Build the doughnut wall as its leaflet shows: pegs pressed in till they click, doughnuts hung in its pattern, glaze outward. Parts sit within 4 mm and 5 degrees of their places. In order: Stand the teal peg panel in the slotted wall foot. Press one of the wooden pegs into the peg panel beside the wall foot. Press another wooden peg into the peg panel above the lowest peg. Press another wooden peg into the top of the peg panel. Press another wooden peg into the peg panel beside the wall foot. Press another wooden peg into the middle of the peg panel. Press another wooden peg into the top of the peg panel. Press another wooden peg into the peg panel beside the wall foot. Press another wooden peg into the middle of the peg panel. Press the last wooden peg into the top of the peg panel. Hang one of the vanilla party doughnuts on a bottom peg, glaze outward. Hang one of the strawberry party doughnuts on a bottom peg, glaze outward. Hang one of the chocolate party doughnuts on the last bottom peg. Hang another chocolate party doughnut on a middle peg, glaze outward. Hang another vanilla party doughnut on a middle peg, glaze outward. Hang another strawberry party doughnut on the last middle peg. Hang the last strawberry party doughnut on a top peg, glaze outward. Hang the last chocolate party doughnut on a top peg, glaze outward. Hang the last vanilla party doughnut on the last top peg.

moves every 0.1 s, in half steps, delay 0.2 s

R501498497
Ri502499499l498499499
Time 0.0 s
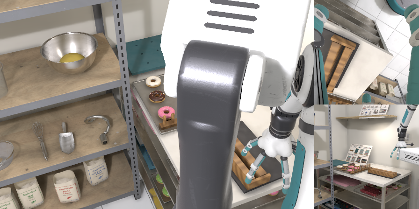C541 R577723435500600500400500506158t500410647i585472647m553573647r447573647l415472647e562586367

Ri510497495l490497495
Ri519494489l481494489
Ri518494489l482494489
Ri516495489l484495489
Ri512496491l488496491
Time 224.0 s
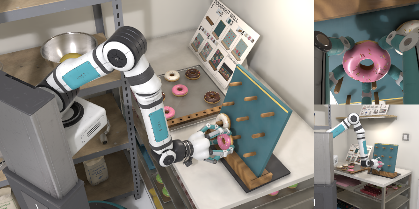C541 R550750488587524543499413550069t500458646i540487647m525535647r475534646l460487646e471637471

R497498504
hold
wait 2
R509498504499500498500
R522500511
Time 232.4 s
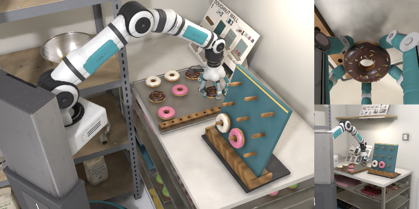C541 R551765578506600499582496557073t500456647i542486647m526536647r474536647l458487647e474650536

R459460406500480470500
R455462404502480470500
R455464404505482470500
R461466401507484471500
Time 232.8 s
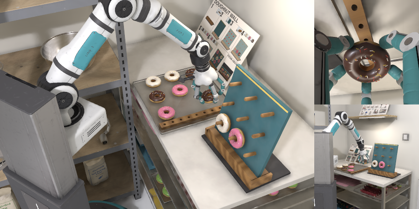C541 R544756559527596501571480568073t500456647i541487647m526536647r474536647l459487647e462629525

R466468398508484473500
R476474395510486472500
R484478393512490471500
R495484392514494472500
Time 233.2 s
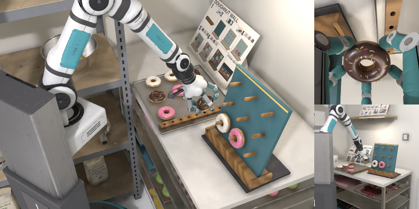C541 R537748539546588511556462574073t500456647i541487647m526536647r474536647l459487647e448616512

R505486391515498474500
R517494391515500474500
R524500392515500474500
R530506395515500474500
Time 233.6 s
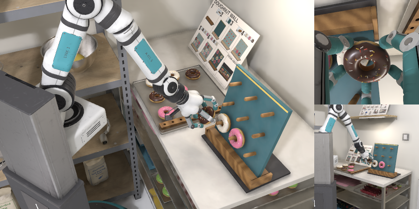C541 R537745516562575522543444571073t500456647i541487647m526536647r474536646l459487647e443612500

R536508397517500473500
R539510398517500473500
R539510398516498471500
R537510403518498470500
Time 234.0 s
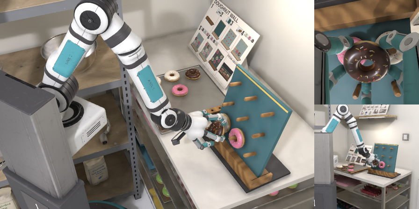C541 R544746494575558531530428563073t500456647i541487647m526536647r474536646l459487647e452617487

R534508407517496468500
R534508423514496470500
R534508441511496474500
R535508468508496480500
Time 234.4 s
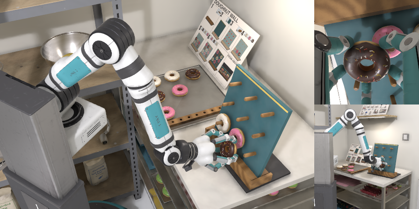C541 R552748473585536539511416554073t500456647i541487647m526536647r474536646l459487647e463630469

R535506488505498488500
R522502499502500495500
hold
hold
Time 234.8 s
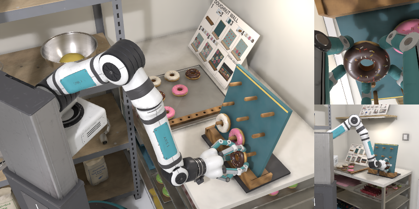C541 R560750467587523543499413549073t500456647i541487647m526536647r474536646l459487647e469641461

hold
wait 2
R499500503t500503499i498501499l502500499
hold
hold
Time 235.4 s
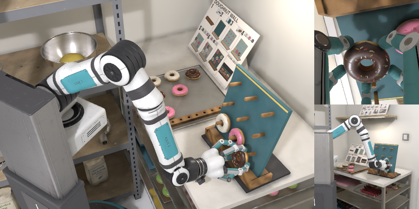C541 R560750467588523542499413550072t500456647i541487647m526536647r474536646l459487646e470641461

R499498503
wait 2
R508500507
R521502514
R529504516499498498500
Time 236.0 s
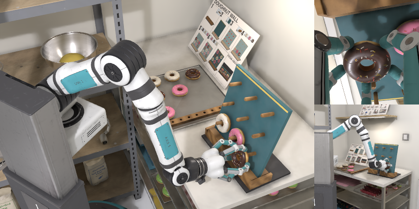C541 R560750468588523542499413550072t500457646i542486646m526536647r474536646l459486646e470642461

R529504516
R529506516500500500500
R528506514
R524506515
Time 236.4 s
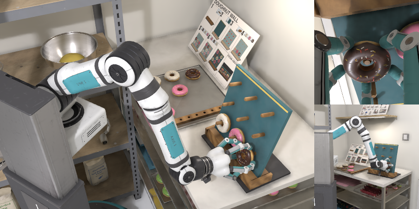C541 R566751470587523543498413550072t500457646i542486646m526536647r474536646l458486646e473644463

R520506512
R514506509
R509502504
R504500503
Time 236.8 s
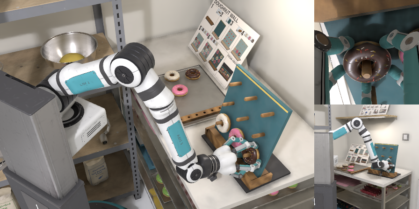C541 R571753473587523543499413550072t500457646i542486646m526536647r474536646l458486646e476647465

hold
hold
R499500503t500501500i498501500m499499500r501499500l501501500
Rt500499500i500500501m500500501r500500501l501500500
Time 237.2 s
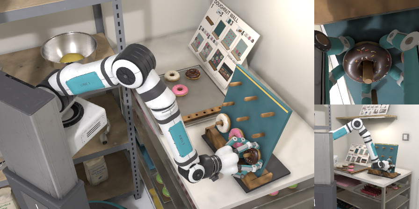C541 R573753474587523543499413550071t500457646i542486646m526536646r474536646l459486646e477647465

R497500504i501500500m500501500r500501500l499500500
R496500502t500499500m501501500r499501500
R496498500t500499500i501500499l498500500
R495498498t500498500i502499500m501501500r499501500l498499500
R489496497t500494500i505498500m503504500r497504500l495498500
R484494495t500490500i508498500m505507500r495507500l492497500
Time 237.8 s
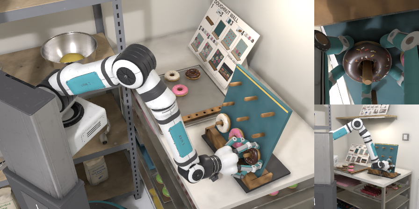C541 R572754474587523543499413550075t500456646i543486647m527537647r473537647l457486646e477648465

R473490487t500489501i510497500m506509500r494509500l489497501
R460486480
R440484477499500503500t500496500r497504500l495499500
R427482487499502507500
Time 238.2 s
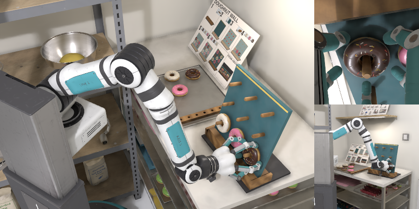C541 R569753472587523543499413550091t500446646i551484647m531543647r469543647l450483646e475646464

R423486521496504518500t500499500
R426492557494506528500
R437496586490508532500
R443502596489506535500
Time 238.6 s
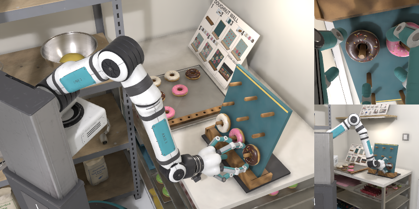C541 R555750471586529541505414551099t500442646i555482647m534547647r466547647l445482647e467637464

R444504600488502533500
R444502600487500532500
R446502599486500530500
R446502599486498528500
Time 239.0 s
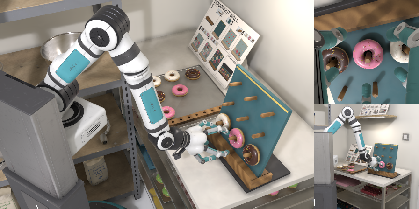C541 R542751490578552534528422556099t500442647i555482647m534547647r466547647l445482646e459623480

R445502597485496526500
R445502597485494526500
R446504599486494525500
R446504599488494524500
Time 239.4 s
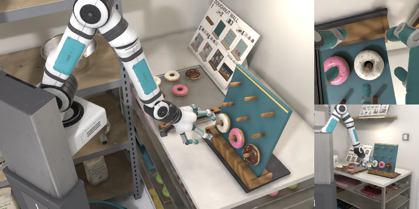C541 R530752511565571528542436564099t500442647i555482647m534547647r466547647l445482646e449615495

R445504597487494523500
R447504596487494523500
R445506597488496524500
R448506598488496524500
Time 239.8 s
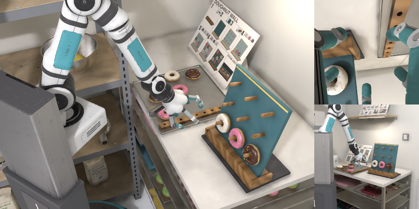C541 R519753532550584522550451572099t500442647i555482647m534547647r466547647l445482646e441611505

R444506600488496524500
R443508601488498524500
R443508601489500526500
R445506597487502527500
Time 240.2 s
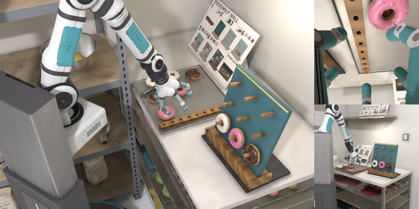C541 R507754552534593515555468577099t500442647i555482647m534547647r466547647l445482646e437612514

R447506596489502526500
R450508593490504528500
R457516582493504524500
R467526565495504521500
